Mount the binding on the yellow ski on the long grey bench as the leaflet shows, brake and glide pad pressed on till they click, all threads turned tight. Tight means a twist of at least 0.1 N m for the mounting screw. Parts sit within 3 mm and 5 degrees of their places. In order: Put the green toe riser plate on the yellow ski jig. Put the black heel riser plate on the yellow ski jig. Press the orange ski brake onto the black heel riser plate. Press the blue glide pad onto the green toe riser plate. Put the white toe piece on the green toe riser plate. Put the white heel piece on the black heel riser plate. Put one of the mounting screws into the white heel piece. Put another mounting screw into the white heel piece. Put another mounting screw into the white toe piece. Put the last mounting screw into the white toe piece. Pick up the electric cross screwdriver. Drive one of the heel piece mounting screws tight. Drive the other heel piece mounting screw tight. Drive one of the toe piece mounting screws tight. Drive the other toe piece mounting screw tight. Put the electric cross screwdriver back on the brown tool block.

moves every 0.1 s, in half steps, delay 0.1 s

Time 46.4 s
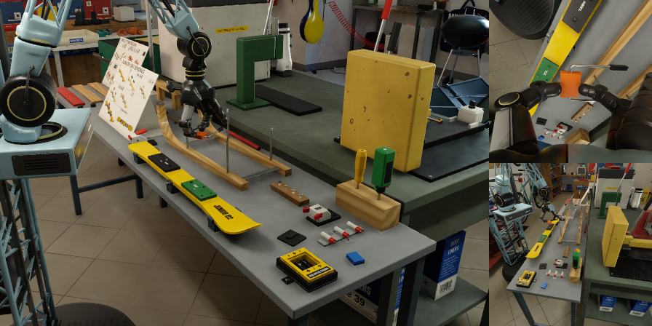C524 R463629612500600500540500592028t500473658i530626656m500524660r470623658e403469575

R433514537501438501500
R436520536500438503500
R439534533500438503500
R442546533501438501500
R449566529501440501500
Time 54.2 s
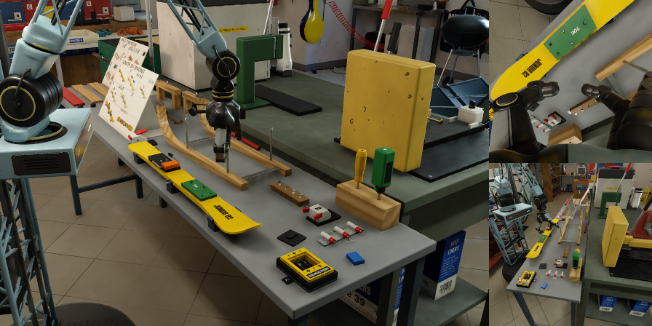C524 R489637580500600502516498599038t500468658i530625656m500529660r470625657e421476559

R589524419499534499500
R589524419499532499500
R589524419499532499500
R588526420499532499500
R588524420499532499500
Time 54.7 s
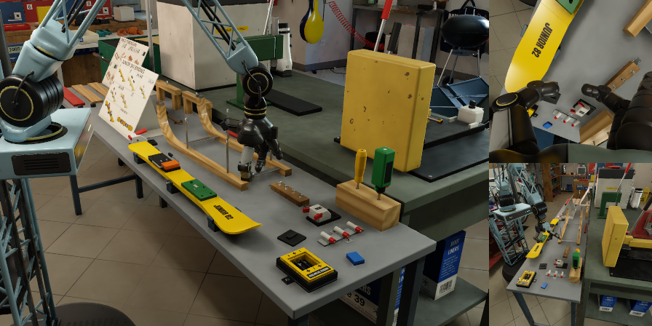C524 R511643559500600501543499590038t500468658i530625656m500529660r470625657e436487552

R588524420499532499500
R588524420499534499500
R588526420499534499500
R588524420499532499500
R588524420499532499500
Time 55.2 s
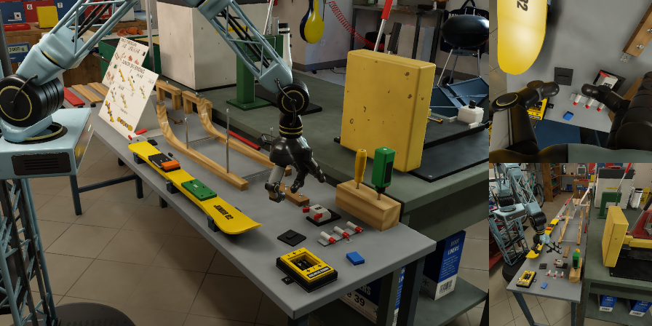C524 R533649539499600501568500573038t500468658i530625656m500529660r470625657e450501546

R588524420499532499500
R588526420500532497500
R589524419500532497500
R588524420499534499500
R585526423499532499500
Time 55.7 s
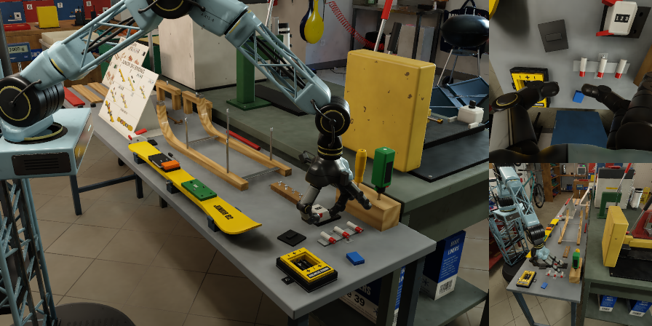C524 R555655519499600501586500552038t500468658i530625656m500529660r470625657e464520538

R568536438499526499500
R548540454500520497500
R525530479
R508510494
R500498503499500499500
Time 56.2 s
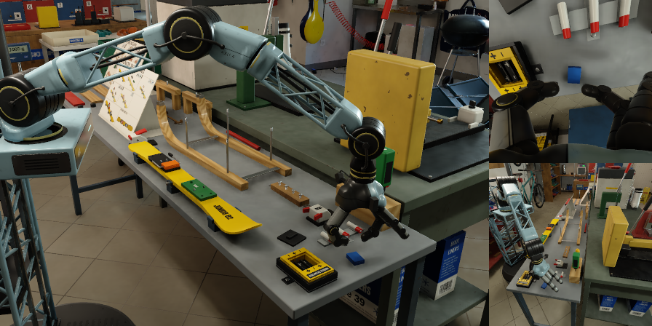C524 R571664505499600501595501533038t500468658i530625656m500529660r470625657e473540533

R499498501
hold
R504512501499500499500
R510528504
R512546505499498499500
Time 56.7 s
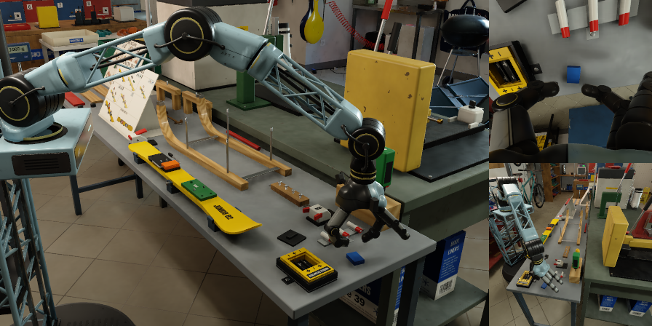C524 R571664505500600500595500532038t500468658i530625656m500529660r470625657e473541533

R509552503
R503546500
R500538500
R500526500
hold
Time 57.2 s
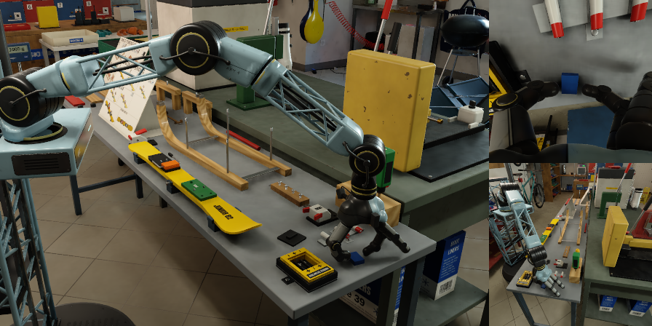C524 R573675506500600500594500533038t500468658i530625656m500529660r470625657e476549533

hold
hold
hold
R500496500
hold
hold
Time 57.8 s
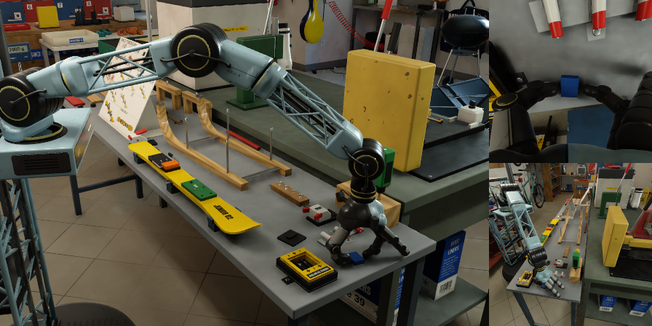C524 R573677506500600500594500533038t500468658i530625656m500529660r470625657e476550533

hold
Rt500501500m500498500
Rt500505500m500495500
Rm500495500
Rm500495500
Rt500503500m500495500
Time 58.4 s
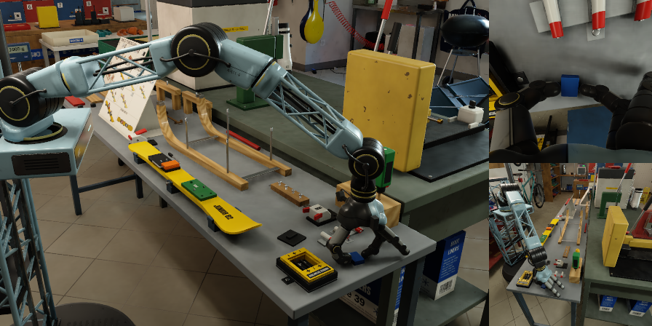C524 R573676506500600500594500533029t500472658i530625656m500525660r470625657e476549533

Rt500503500m500495500
Rt500501499i500499501m500496498r500499501
Rt500506496i500496504m500488493r500495504
Rt500511493i500492507m500480488r500493506
Rt500513493i500491507m500479488r500493506
R497496500t500514493i500492507m500478489r500492506
